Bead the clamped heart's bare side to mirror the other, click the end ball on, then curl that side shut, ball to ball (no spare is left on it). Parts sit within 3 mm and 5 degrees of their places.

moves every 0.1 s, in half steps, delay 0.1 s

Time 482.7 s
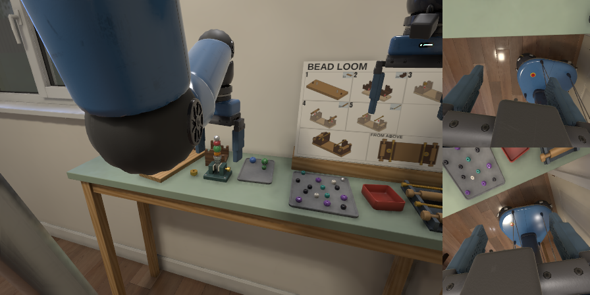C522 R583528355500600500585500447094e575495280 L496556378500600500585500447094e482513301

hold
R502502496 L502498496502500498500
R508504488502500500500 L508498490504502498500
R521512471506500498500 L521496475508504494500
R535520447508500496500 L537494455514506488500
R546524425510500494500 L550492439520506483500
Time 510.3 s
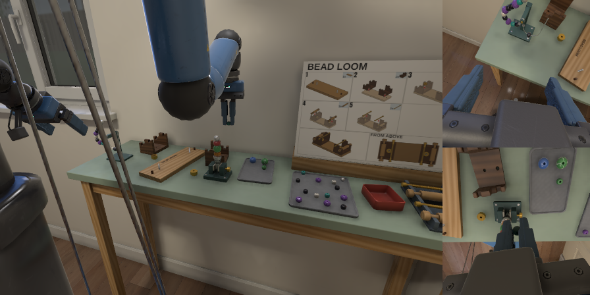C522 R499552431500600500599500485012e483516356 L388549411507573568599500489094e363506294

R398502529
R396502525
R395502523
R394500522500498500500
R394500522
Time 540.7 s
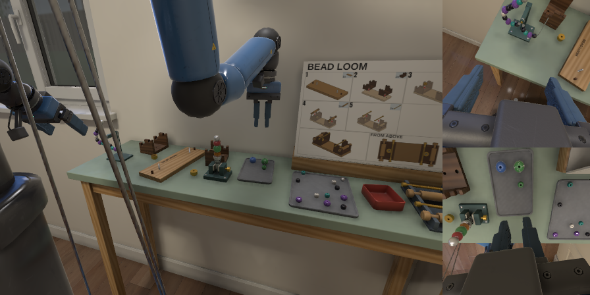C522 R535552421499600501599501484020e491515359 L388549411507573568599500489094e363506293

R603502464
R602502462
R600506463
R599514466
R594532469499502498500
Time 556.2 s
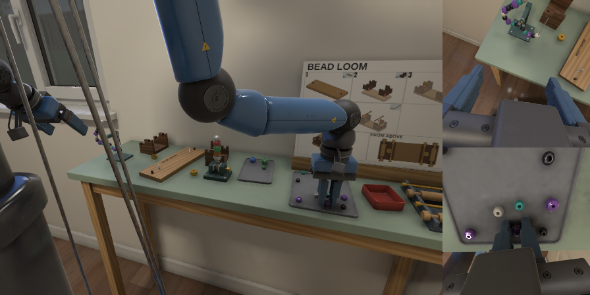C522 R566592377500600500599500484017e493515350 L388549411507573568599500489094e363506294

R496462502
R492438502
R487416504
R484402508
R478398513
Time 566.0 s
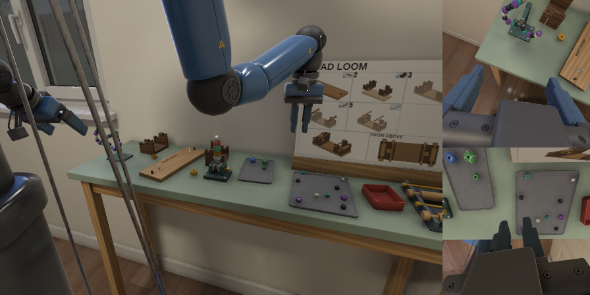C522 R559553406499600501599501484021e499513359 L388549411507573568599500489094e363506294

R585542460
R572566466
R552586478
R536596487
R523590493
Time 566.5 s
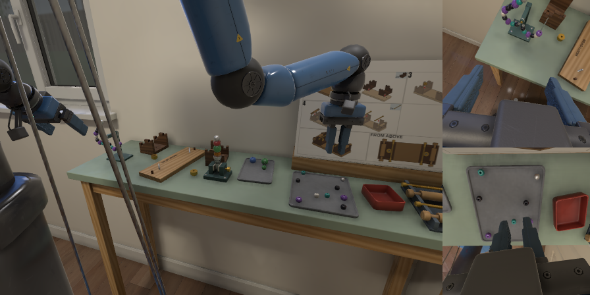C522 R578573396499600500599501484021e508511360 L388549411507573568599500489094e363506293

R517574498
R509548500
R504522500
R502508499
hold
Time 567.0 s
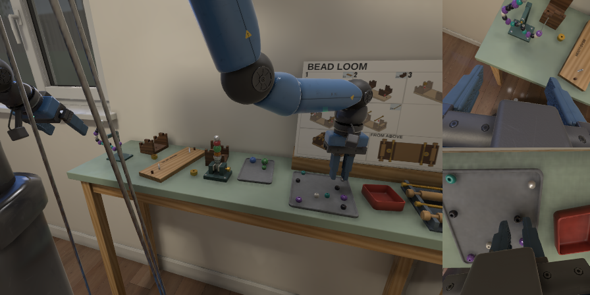C522 R581584396500600500599500484021e511510361 L388549411507573568599500489094e363506294

hold
hold
R499512503
R499522503
R500524500
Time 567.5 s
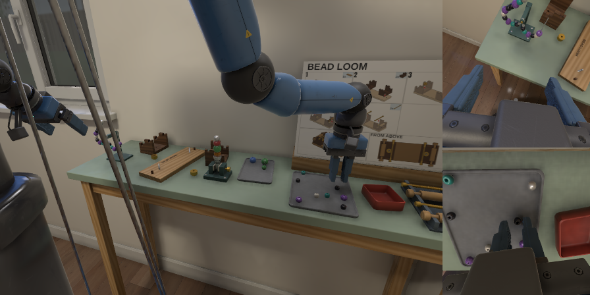C522 R581587396500600500599500484021e511510361 L388549411507573568599500489094e363506294

R500524500
R500522500
R500516500
R502508499
hold
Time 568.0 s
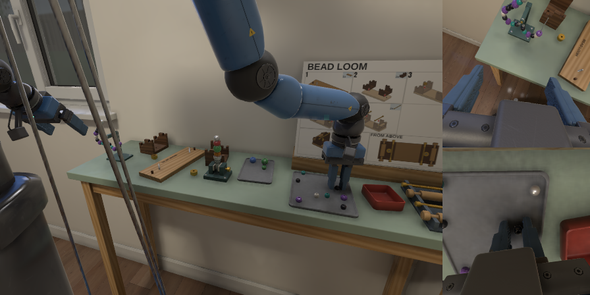C522 R581592396500600500599500484021e513509362 L388549411507573568599500489094e363506294

R500500500
R498500501500500500479
hold
hold
hold
hold
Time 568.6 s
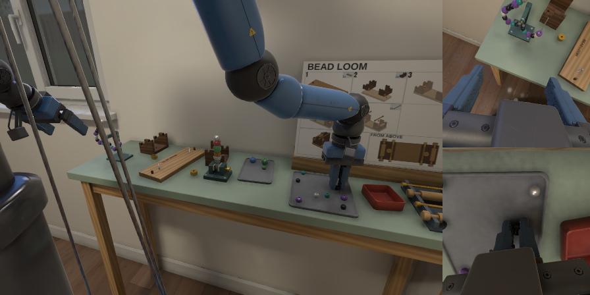C522 R581592396500600500599500484013e513509362 L388549411507573568599500489094e363506294

hold
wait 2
R500492500
R500482500
R497460499
R492436502
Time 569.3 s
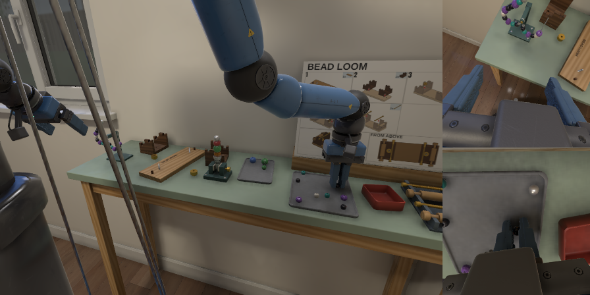C522 R581588396500600500599500484012e511510361 L388549411507573568599500489094e363506294

R487416504
R482402505
R473396509
R463400516
R443418529
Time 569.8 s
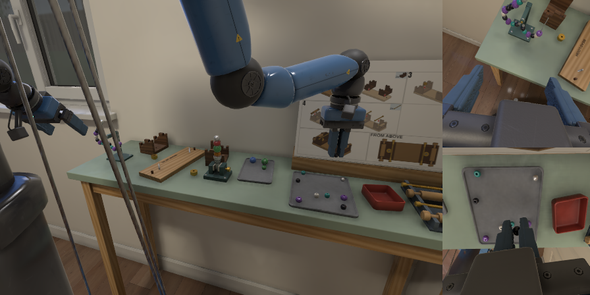C522 R574561398500600500599500484012e505512359 L388549411507573568599500489094e363506294

R426440539
R412464547
R404484550
R403496553
R402500554
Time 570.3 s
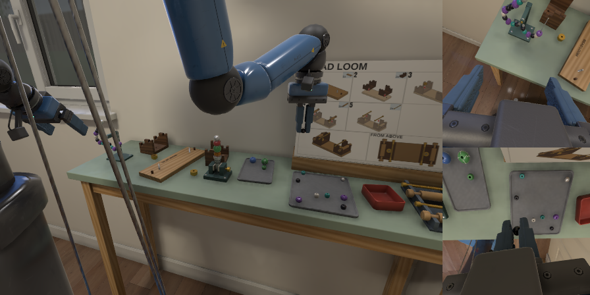C522 R548552413500600500599500484012e494514358 L388549411507573568599500489094e363506294

R402500554
R403500551
R401500548501498502500
R397500545
R396500543
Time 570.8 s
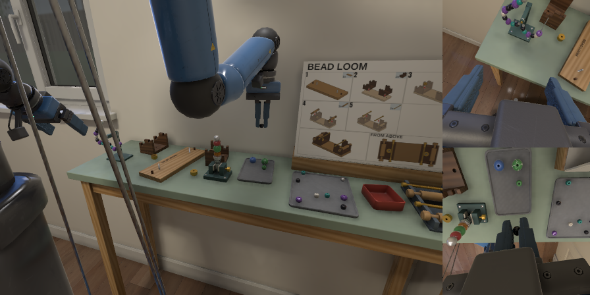C522 R523552425500600500599500485012e487515357 L388549411507573568599500489094e363506294

R396500539
R395500535
R394500533
R394502529
R393502527
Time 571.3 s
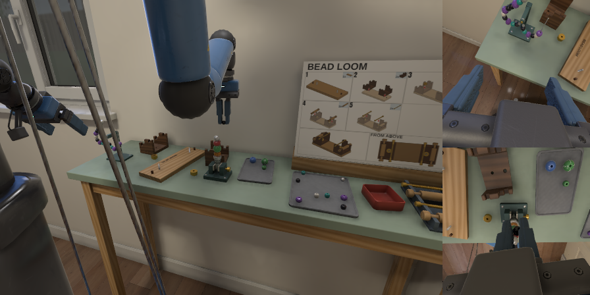C522 R495552434500600500599500485012e483515358 L388549411507573568599500489094e363506294

R391500528
R390500526
R391502523498498501500
R392502521
R390500522
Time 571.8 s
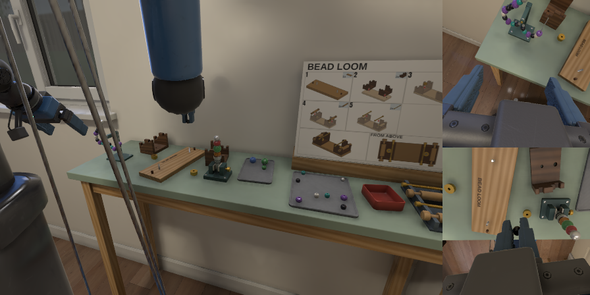C522 R465552440501600499599499486012e477514365 L388549411507573568599500489094e363506294

R389500520
R388502518
R390502517501498502500
R390500517
R389500515
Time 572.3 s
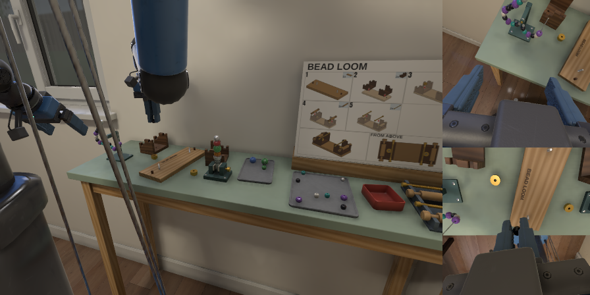C522 R435553445501600499599499486012e467510375 L388549411507573568599500489094e363506294

R391500515
R396500512
R411500509
R430500508
R455500505
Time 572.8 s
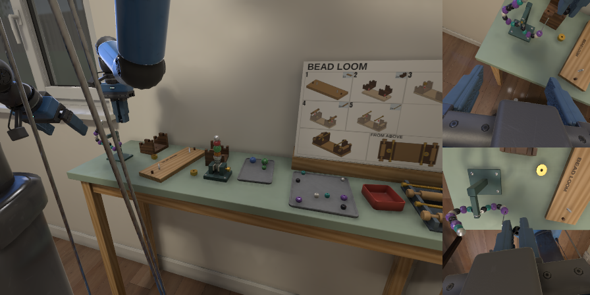C522 R409553448500600499599499486012e454504384 L388549411507573568599500489094e363506294

R479498502
R494498501
hold
hold
hold
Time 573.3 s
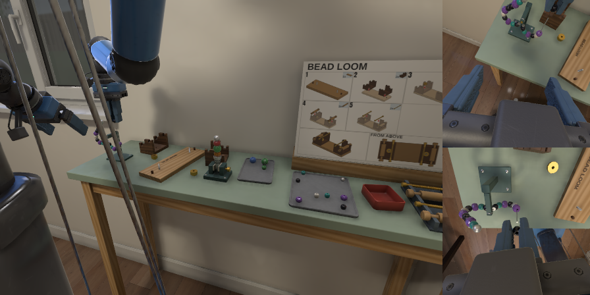C522 R406553449500600500599500486012e452503385 L388549411507573568599500489094e363506294

R500514500
R499526498
R501524497
R502522499
R502524499
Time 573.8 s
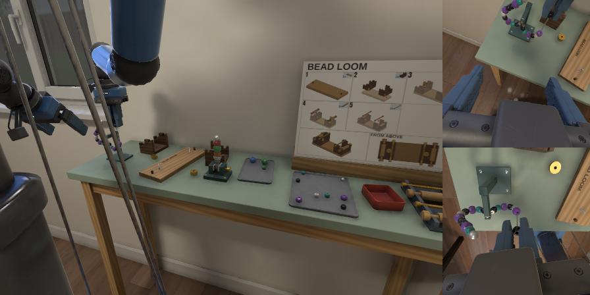C522 R406558448500600499599500486012e453503384 L388549411507573568599500489094e363506294

R500530500
R499542498
R500550500
R500542500
R500528500
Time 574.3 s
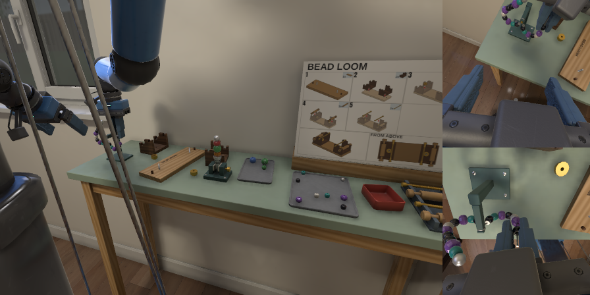C522 R406570448500600499599500486012e453503384 L388549411507573568599500489094e363506294

R500514500
hold
hold
R500498500500500500510
R500500500500500500508
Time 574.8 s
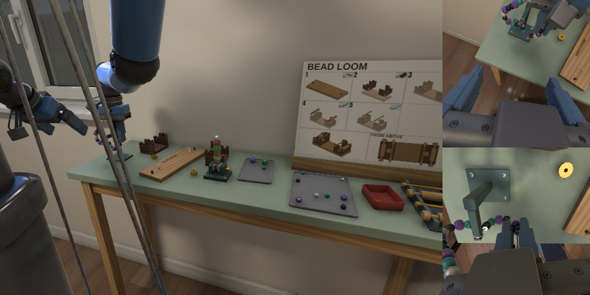C522 R406571448500600500599500486013e452503384 L388549411507573568599500489094e363506294

hold
hold
R500498500
R499492498
R500480500
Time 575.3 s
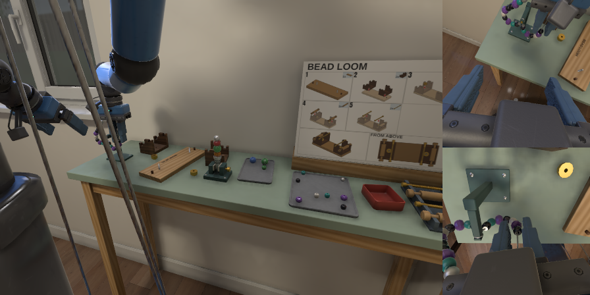C522 R406571448500600500599500486020e453503384 L388549411507573568599500489094e363506294

R500458500
R504436500
R521426498
R542432499
R571460498
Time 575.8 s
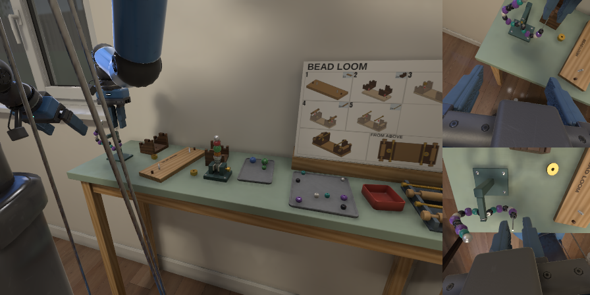C522 R410555448500600500599500486020e455504383 L388549411507573568599500489094e363506294

R597486498
R608498497
R608500497
R606500498
R605500499
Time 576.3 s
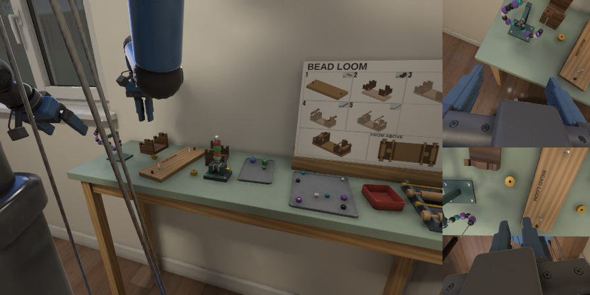C522 R439552448499600500599501486020e468510376 L388549411507573568599500489094e363506294

R604500497
R606500496499502498500
R606500494
R606498489
R605498485
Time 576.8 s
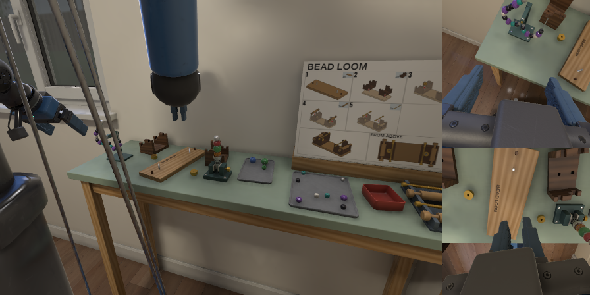C522 R471552446499600499599501486020e478513370 L388549411507573568599500489094e363506293

R603500482
R601500474
R600498468
R599500461
R596500459501502497500
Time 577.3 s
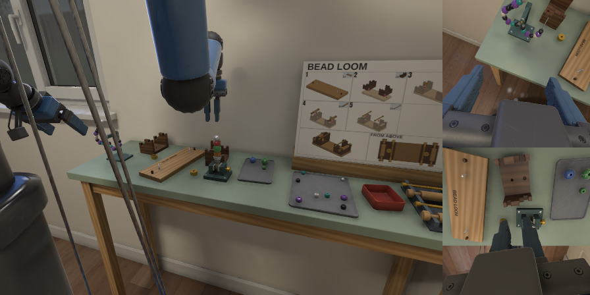C522 R496552438499600500599501486020e484515363 L388549411507573568599500489094e363506294

R593500453
R593500449
R590500443
R586500439
R581502435
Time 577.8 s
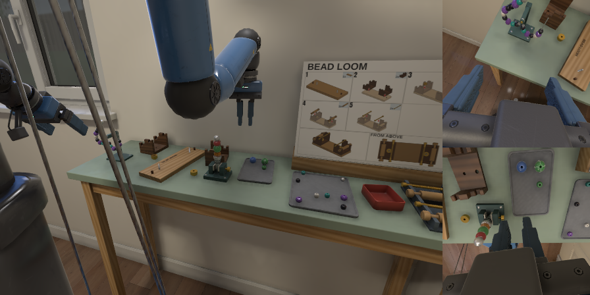C522 R522552424500600500599500485020e486516356 L388549411507573568599500489094e363506294

R579502429
R576500428
R574500425
R573500423
R573500423500502500500
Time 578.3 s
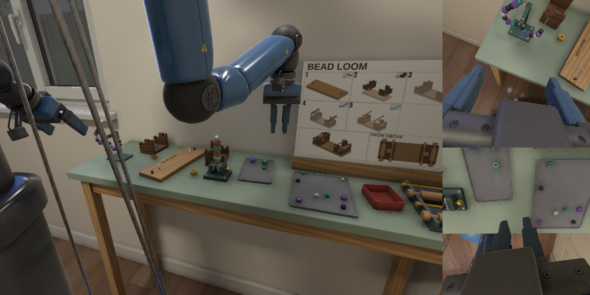C522 R543552403500600500599500485020e486516351 L388549411507573568599500489094e363506294

R574500425
R574502425
R572512426
R571524428
R566546440
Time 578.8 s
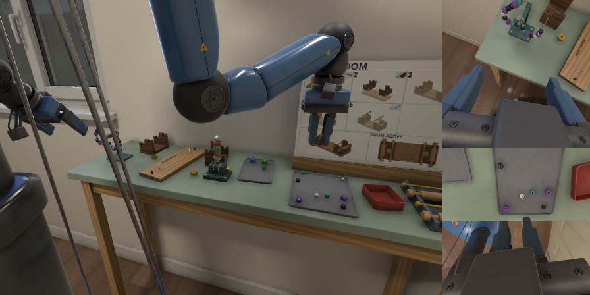C522 R563555382499600501599501484020e492515351 L388549411507573568599500489094e363506294

R556568452
R542584468
R530594480
R520588490
R513572496
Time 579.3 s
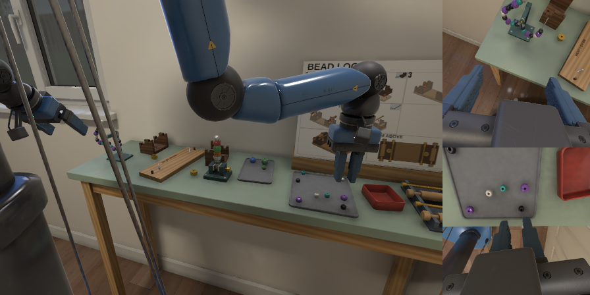C522 R573577374499600500599501484020e497515350 L388549411507573568599500489094e363506294

R508546498
R504522500499500498500
R503508501
hold
hold
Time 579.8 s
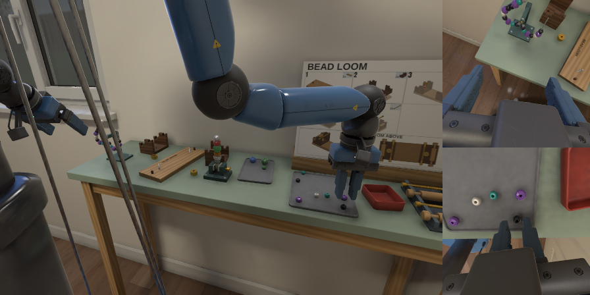C522 R574584373500600500599500484020e498514351 L388549411507573568599500489094e363506294

R500510500
R500522500
R500526500
R501524502
R500522500
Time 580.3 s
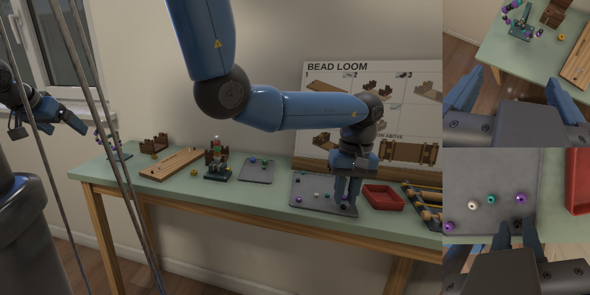C522 R574590373500600500599500484020e499514351 L388549411507573568599500489094e363506294

R500518500
R500510500
hold
hold
R498500501500500500479
hold
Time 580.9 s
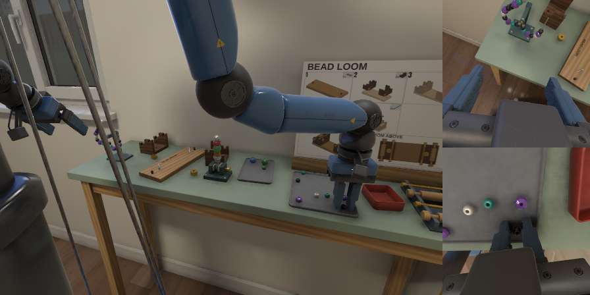C522 R574592373500600500599500484020e500514351 L388549411507573568599500489094e363506294

hold
hold
hold
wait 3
R500492500
R500482500
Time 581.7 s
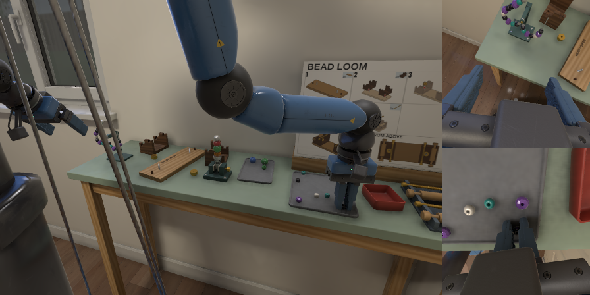C522 R574592374500600500599500484012e500514351 L388549411507573568599500489094e363506294

R497462499
R494440501
R489418505
R482404509
R478398513
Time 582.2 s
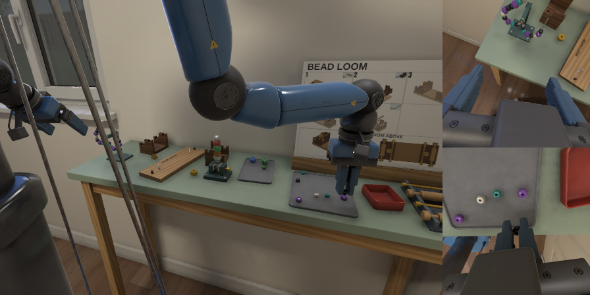C522 R573576374501600500599499484012e495515350 L388549411507573568599500489094e363506294

R471402522
R455418536
R441436552
R432460565
R425482573
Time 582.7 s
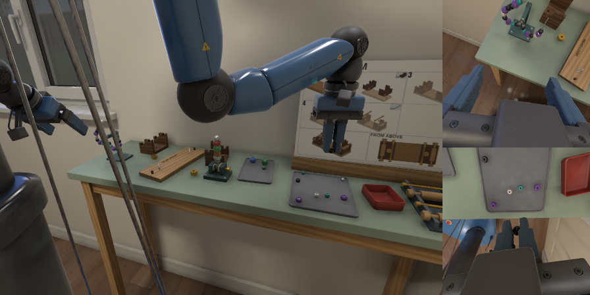C522 R561554384501600500599499484012e490516351 L388549411507573568599500489094e363506294

R424496576
R423500579
R423500579
R424500576
R421500575
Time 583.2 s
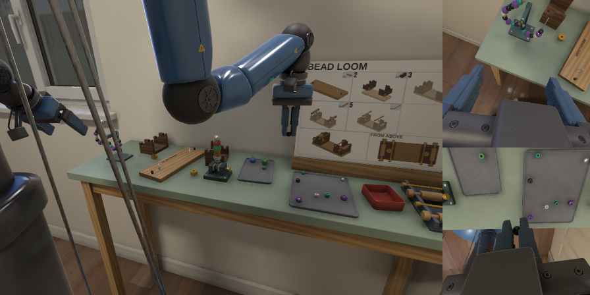C522 R540552405501600499599499484012e486516351 L388549411507573568599500489094e363506294

R419500574
R416500569
R412500565501498502500
R409500559
R406502554
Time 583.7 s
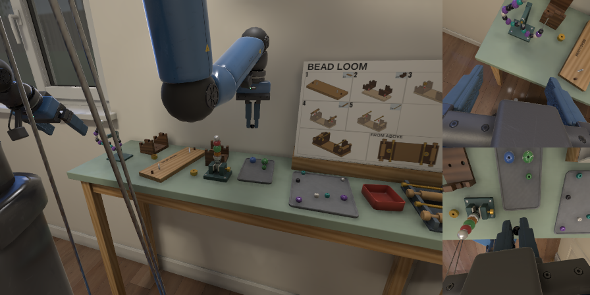C522 R514552425501600500599499485012e484516355 L388549411507573568599500489094e363506294

R401502548
R399500544
R397500540
R397502536
R395502532
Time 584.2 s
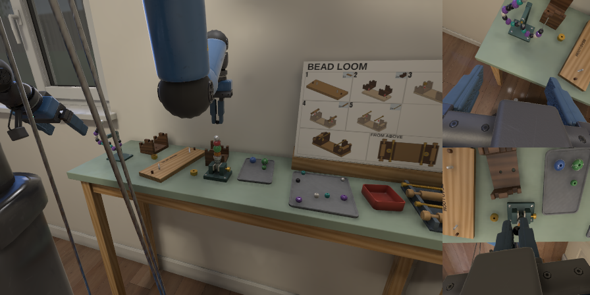C522 R490552436501600500599499485012e482515360 L388549411507573568599500489094e363506294

R394502529
R395502526
R394502524
R393500523501498502500
R391500519
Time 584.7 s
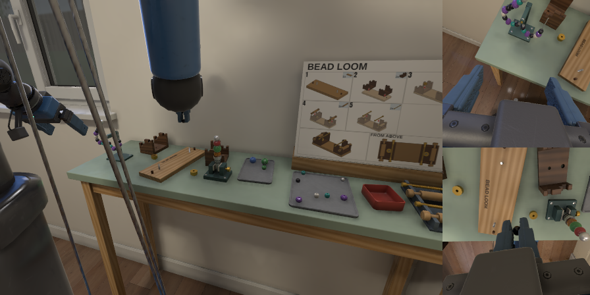C522 R461552443501600500599499485012e475513368 L388549411507573568599500489094e363506294

R392502516
R391502515
R392500512
R394500511
R393500509
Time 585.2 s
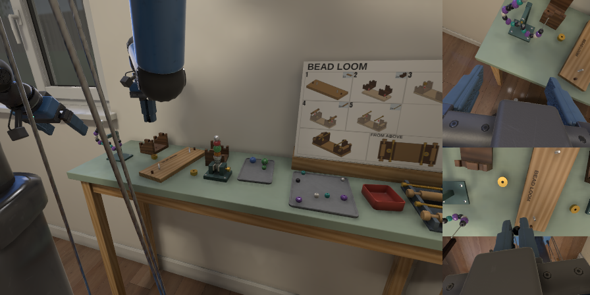C522 R431553447500600500599500486012e464509378 L388549411507573568599500489094e363506294

R398500506500498500500
R413500506
R433500505
R459500503
R480498501
